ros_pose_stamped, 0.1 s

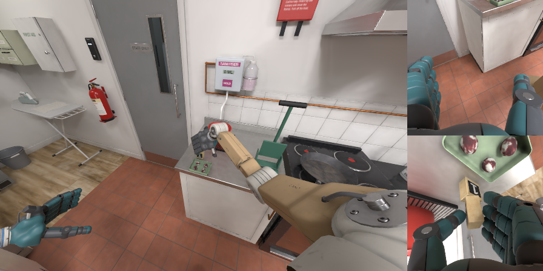R 746 -326 98, 57 13 -81, 0 99 17, 35, tips 0 -34 180, 43 27 184, 14 27 184, -14 27 184, -43 27 184. L 610 344 49, 35 -77 -53, -93 -35 -10, 156, tips 0 97 180, 43 -93 183, 14 -93 183, -14 -93 183, -43 -93 183. Camera 101 -37 694, 73 -35 -58, -43 -90 0
right_pose: {position: {x: 0.7459, y: -0.3261, z: 0.0976}, orientation: {x: 0.027, y: 0.950, z: 0.079, w: 0.300}}
right_gripper: {position: 0.0346}
right_thumb: {thumb_x: 0.0000, thumb_y: -0.0337, thumb_z: 0.1803}
right_index: {index_x: 0.0427, index_y: 0.0266, index_z: 0.1836}
right_middle: {middle_x: 0.0142, middle_y: 0.0266, middle_z: 0.1836}
right_ring: {ring_x: -0.0142, ring_y: 0.0266, ring_z: 0.1836}
right_little: {little_x: -0.0427, little_y: 0.0266, little_z: 0.1836}
left_pose: {position: {x: 0.6095, y: 0.3443, z: 0.0494}, orientation: {x: 0.704, y: -0.517, z: 0.424, w: 0.239}}
left_gripper: {position: 0.1564}
left_thumb: {thumb_x: 0.0000, thumb_y: 0.0966, thumb_z: 0.1802}
left_index: {index_x: 0.0427, index_y: -0.0934, index_z: 0.1834}
left_middle: {middle_x: 0.0142, middle_y: -0.0934, middle_z: 0.1834}
left_ring: {ring_x: -0.0142, ring_y: -0.0934, ring_z: 0.1834}
left_little: {little_x: -0.0427, little_y: -0.0934, little_z: 0.1834}

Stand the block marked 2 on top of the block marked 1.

right_pose: {position: {x: 0.7436, y: -0.3267, z: 0.1028}, orientation: {x: 0.027, y: 0.950, z: 0.079, w: 0.300}}
right_gripper: {position: 0.0667}
right_thumb: {thumb_x: 0.0000, thumb_y: -0.0517, thumb_z: 0.1803}
right_index: {index_x: 0.0427, index_y: 0.0446, index_z: 0.1836}
right_middle: {middle_x: 0.0142, middle_y: 0.0446, middle_z: 0.1836}
right_ring: {ring_x: -0.0142, ring_y: 0.0446, ring_z: 0.1836}
right_little: {little_x: -0.0427, little_y: 0.0446, little_z: 0.1836}
left_pose: {position: {x: 0.6096, y: 0.3443, z: 0.0492}, orientation: {x: 0.705, y: -0.517, z: 0.423, w: 0.239}}
